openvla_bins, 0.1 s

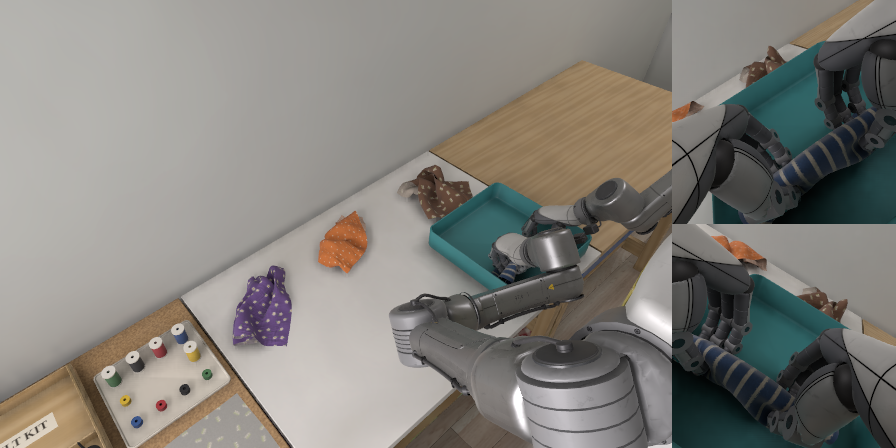R 508 60 1254, -8 78 62, -71 -48 51, 13, tips 16 37 133, 25 67 135, 7 66 135, -11 62 131. L 433 105 1214, 19 62 76, 52 59 -62, 7, tips 16 -37 134, 25 -64 135, 6 -56 135, -11 -61 131. Base. Camera 1783, -5 -71 -70

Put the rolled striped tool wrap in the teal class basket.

128 128 128 126 129 127 29 128 128 128 128 128 128 128 128 128 128 128 128 128 128 128 126 129 127 10 128 128 128 128 128 128 128 128 128 128 128 128 128 128 128
